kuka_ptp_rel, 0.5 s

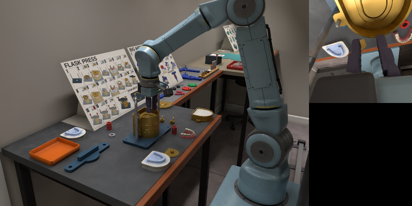R joints 11 12 18 114 -22 65 -4, 463 36 130, 0 0 -100, -8 -100 0, 24. Torso joints 423. Camera 4 786 483, 47 -81 -35, -86 -51 0

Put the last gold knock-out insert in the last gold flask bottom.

PTP_REL {A1 -5.92, A2 -5.45, A3 0.58, A4 18.56, A5 6.06, A6 -15.99, A7 31.07}
GRIP(20.1)
